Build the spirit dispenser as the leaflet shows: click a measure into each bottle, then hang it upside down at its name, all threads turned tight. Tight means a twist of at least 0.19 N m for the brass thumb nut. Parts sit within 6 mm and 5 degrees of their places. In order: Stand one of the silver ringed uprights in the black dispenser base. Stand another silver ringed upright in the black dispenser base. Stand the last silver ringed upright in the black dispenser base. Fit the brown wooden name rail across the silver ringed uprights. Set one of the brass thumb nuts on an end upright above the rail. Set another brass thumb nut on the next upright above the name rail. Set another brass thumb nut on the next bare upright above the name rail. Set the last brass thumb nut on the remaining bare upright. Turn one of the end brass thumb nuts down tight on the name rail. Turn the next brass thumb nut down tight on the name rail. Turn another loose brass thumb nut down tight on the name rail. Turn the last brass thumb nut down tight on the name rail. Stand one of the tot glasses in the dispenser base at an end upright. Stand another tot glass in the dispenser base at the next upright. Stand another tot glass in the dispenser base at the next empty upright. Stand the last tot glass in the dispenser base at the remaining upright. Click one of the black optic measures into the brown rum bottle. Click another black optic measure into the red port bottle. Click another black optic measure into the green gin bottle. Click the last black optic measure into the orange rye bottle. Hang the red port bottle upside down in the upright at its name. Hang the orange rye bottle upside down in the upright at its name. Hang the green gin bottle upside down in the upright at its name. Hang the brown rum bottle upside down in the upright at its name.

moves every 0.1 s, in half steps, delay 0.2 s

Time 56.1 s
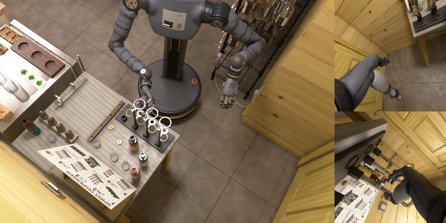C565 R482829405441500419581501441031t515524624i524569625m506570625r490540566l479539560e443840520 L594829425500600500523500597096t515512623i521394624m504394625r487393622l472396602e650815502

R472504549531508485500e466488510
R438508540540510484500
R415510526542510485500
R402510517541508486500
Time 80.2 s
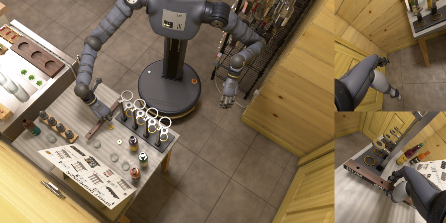C565 R434848406500600500581500441017t515530624i523562626m506562625r490541557l480538554e416808496 L594829425500600500523500597096t515512623i521394624m504394625r487393622l472396602e650815502

R500482500e501484502 L500482500e500482500
R500464500e499466503 L500466500e499466503
R501454502e498456501 L501454502e500456500
R501450502e498458501 L501450502e502456496
R500454500e498460501 L500454500e502458496
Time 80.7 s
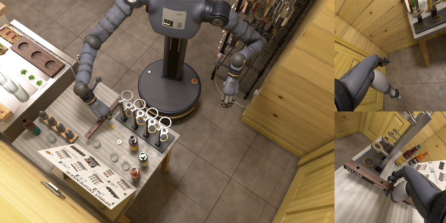C565 R434844406500600500580500441017t515530624i523562626m506562625r490541557l480538554e416804496 L594825425500600500523500597096t515512623i521394624m504394625r487393622l472396602e650811502

R499462498e500462500 L500462500e500462500
R500476500e502466503 L500476500e496468509
hold
hold
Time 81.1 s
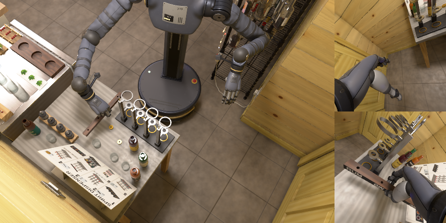C565 R434834406500600500581500441017t515530624i523562626m506562625r490541557l480538554e416795496 L594815425500600500523500597096t515512623i521394624m504394625r487393622l472396602e650801501

R500500500
hold
hold
R497480499501500497500
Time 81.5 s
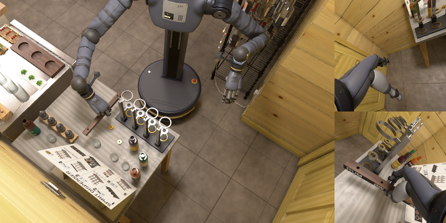C565 R434833406500600500581500441017t515530624i523562626m506562625r490541557l480538554e416793496 L594814425500600500523500597096t515512623i521394624m504394625r487393622l472396602e650799502

R494460499501500494500
R490432495505502490500
R489408490513502483500
R494396483519502474500
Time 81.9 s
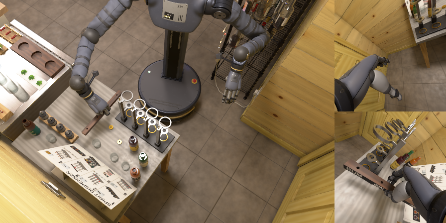C565 R434829406502600500581499441017t515530624i523562626m506562625r490541557l480538554e416791495 L594814425500600500523500597096t515512623i521394624m504394625r487393622l472396602e650799502

R501396476523506469500
R515402464528516470500
R531410456531526473500
R549422454529536486500
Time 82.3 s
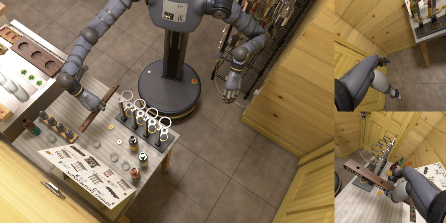C565 R433808403520597513578492438017t515530624i523562626m506562625r490541557l480538554e418780484 L594814425500600500523500597096t515512623i521394624m504394625r487393622l472396602e650799502

R560434457528546499500
R568448461524552511500
R571460467520556520500
R572470471514558526500e504490495
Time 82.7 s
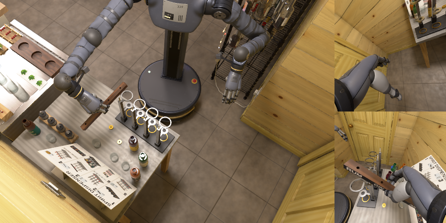C565 R443790394537589526558500418017t515530624i523562626m506562625r490541557l480538554e425769473 L594814425500600500523500597096t515512623i521394624m504394625r487393622l472396602e650799502

R570478477511558529500
R570484484508558528500
R570488486504558528500
R567494490502558529500
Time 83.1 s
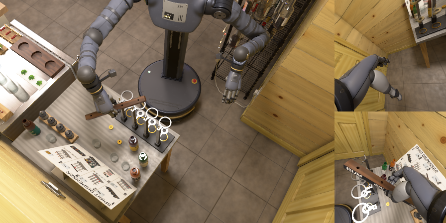C565 R459783387530593522516518403017t515530624i523562626m506562625r490541557l480538554e427767471 L594814425500600500523500597096t515512623i521394624m504394625r487393622l472396602e650799502

R565500494503558527500
R562510496502558525500
R554516496500554522500e557482471
R538520500500542514500e541478479
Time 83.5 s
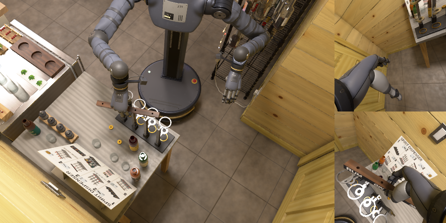C565 R473782385518597514469519407017t515530624i523562626m506562625r490541557l480538554e436763465 L594814425500600500523500597096t515512623i521394624m504394625r487393622l472396602e650799502

R520518502499528510500e526488488
R508512502500514504500e514498496
hold
hold
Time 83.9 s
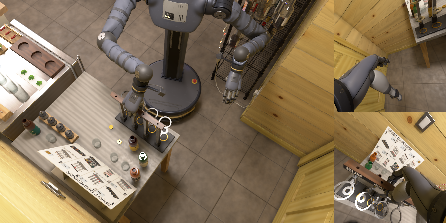C565 R482786384509599509439513422017t515530624i523562626m506562625r490541557l480538554e445760460 L595814425500600500523500597096t515512623i521394624m504394625r487393622l472396602e650799502

hold
hold
R498506501
R499512503500498500500
R499514503
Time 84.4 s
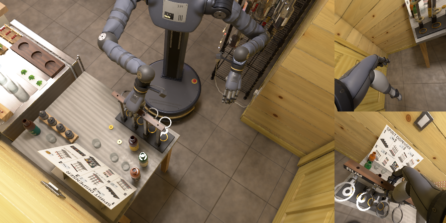C565 R482787384509599509438513423017t515530624i523562626m506562625r490541557l480538554e446760460 L594814425500600500523500597096t515512623i521394624m504394625r487393622l472396602e650799503

R499514503
R501508502
R504502502
R505500504
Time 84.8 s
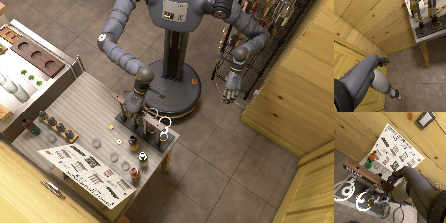C565 R482790384509599509438513422017t515530624i523562626m506562625r490541557l480538554e445762461 L594814425500600500523500597096t515512623i521394624m504394625r487393622l472396602e650799503

R503500505
R502500503
R502500503
R503500505
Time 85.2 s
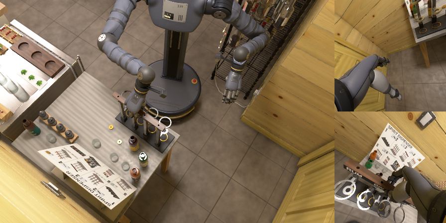C565 R483790385509599509438513422017t515530624i523562626m506562625r490541557l480538554e445762461 L595814425500600500523500597096t515512623i521394624m504394625r487393622l472396602e650799503

R503500505
R502500503e497494499
R502500503e492490503
R503500505495500503500e491488501
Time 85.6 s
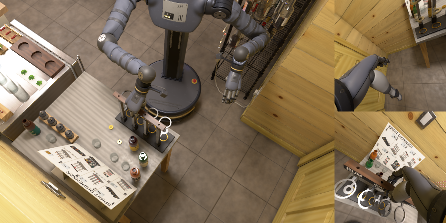C565 R483791386509599509438513422017t515530624i523562626m506562625r490541557l480538554e445762461 L594814425500600500523500597096t515512623i521394624m504394625r487393622l472396602e650799503

R504500507490500506500e491492501
R503502505489500509500e492498503
R502506503489500509500
R501506502492500505500
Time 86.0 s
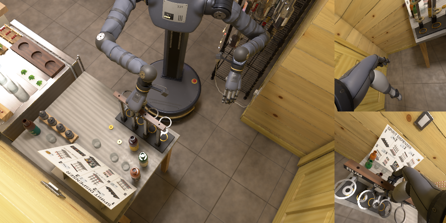C565 R484791386506600505438508422017t515530624i523562626m506562625r490541557l480538554e443760461 L594814425500600500523500597096t515512623i521394624m504394625r487393622l472396602e650799502

R500506500493500504500
hold
hold
hold
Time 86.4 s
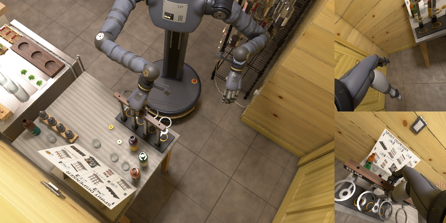C565 R484792386501600499438499422017t515530624i523562626m506562625r490541557l480538554e442761462 L594814425500600500523500597096t515512623i521394624m504394625r487393622l472396602e650800502

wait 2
R500506500
R500514500
R500520500
R498524501
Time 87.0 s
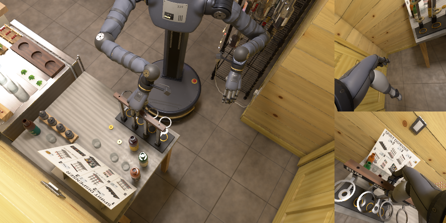C565 R484794386500600498438499422017t515530624i523562626m506562625r490541557l480538554e442762462 L594814425500600500523500597096t515512623i521394624m504394625r487393622l472396602e650800502

R498518501
R500510500
R500504500
hold
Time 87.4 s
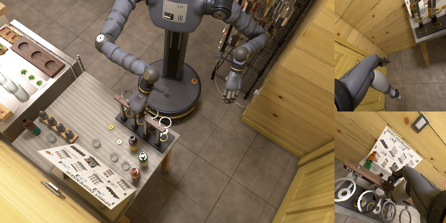C565 R484798386500600498438499422017t515530624i523562626m506562625r490541557l480538554e442764462 L594814425500600500523500597096t515512623i521394624m504394625r487393622l472396602e650800502

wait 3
Rt504531487i498483494m499485493l499500500
Rt501500500i500499500m500499500l500500501
Rt500499500i500501500m500501500l501500500
Rt500498500i499503500m501503500l501500500
R500500500t500498499i499504499m500504499
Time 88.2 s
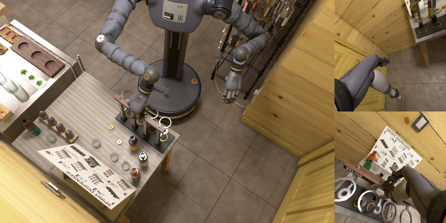C565 R484798386500600498438499422020t515528624i524562626m505563625r490541557l479538555e442765462 L594814425500600500523500597096t515512623i521394624m504394625r487393622l472396602e650800502

Rt500494499i500508499m500508499r500500502l500500501
Rt500494500i500506500m500507500r500499504l500500502
Rt500497500m500503500r500499503l500501504
Ri500501500r500499506
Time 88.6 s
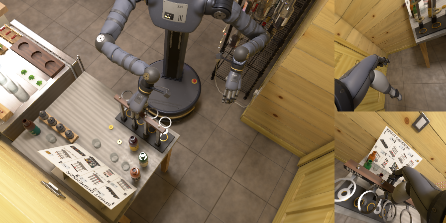C565 R484798386500600498438499422030t515524624i523569625m506569625r490541558l479538555e442765462 L594814425500600500523500597096t515512623i521394624m504394625r487393622l472396602e650800502

hold
Rt500501501r500500504
Rl500501501
hold
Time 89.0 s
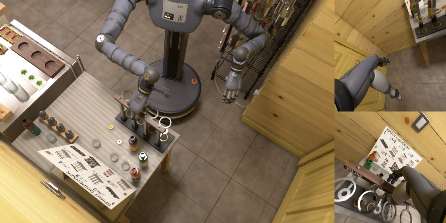C565 R484798386500600498438499422034t515522624i523571625m506571625r490540564l479538558e442765462 L594814425500600500523500597096t515512623i521394624m504394625r487393622l472396602e650800502

Rm501500501r500500501
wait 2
R500490500
R500480500
R498466501
